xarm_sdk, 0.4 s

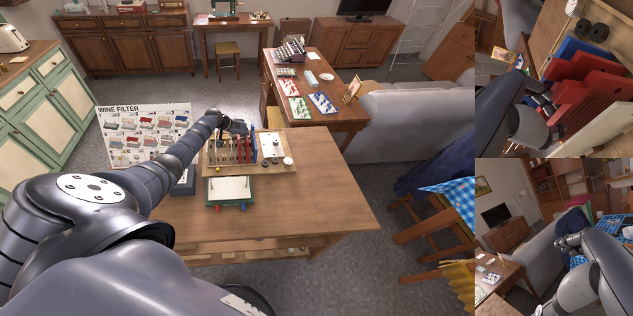R 407 -452 566, 61 63 -48, 78 -59 22, 96, tips 15 -12 123, 21 106 124, 4 106 125, -13 107 122, -28 104 102. L 670 421 118, 33 27 -90, -63 78 0, 15, tips 15 -32 124, 24 -62 125, 6 -61 125, -10 -40 66, -22 -39 59. Base. Head 35 51. Camera 113 43 783, 52 36 -77, 57 -82 0
right.set_servo_cartesian([407.4, -451.8, 565.5, 155.6, -58.2, 73.9])
right.set_gripper_position(850)
right.move_thumb(14.9, -12.0, 123.1)
right.move_index(21.1, 105.6, 124.2)
right.move_middle(3.9, 106.3, 125.3)
right.move_ring(-12.6, 106.7, 121.6)
right.move_little(-28.2, 104.3, 102.2)
left.set_servo_cartesian([669.8, 421.3, 118.3, 180.0, 25.4, -141.2])
left.set_gripper_position(132)
left.move_thumb(15.1, -31.8, 124.1)
left.move_index(23.9, -62.0, 125.2)
left.move_middle(6.1, -61.4, 124.6)
left.move_ring(-9.8, -39.8, 65.9)
left.move_little(-21.7, -39.2, 59.4)
base.move(0.0, 0.0, 0.0)
head.move(34.6, 50.8)

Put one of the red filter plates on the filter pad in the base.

right.set_servo_cartesian([407.4, -451.9, 565.5, 155.6, -58.2, 74.0])
left.set_servo_cartesian([669.6, 421.5, 113.0, 179.9, 25.4, -141.2])
left.set_gripper_position(123)
left.move_thumb(15.1, -33.8, 124.1)
left.move_index(23.9, -60.0, 125.1)
left.move_middle(6.1, -59.6, 125.3)
left.move_ring(-9.8, -40.3, 65.4)
left.move_little(-21.4, -38.8, 59.1)
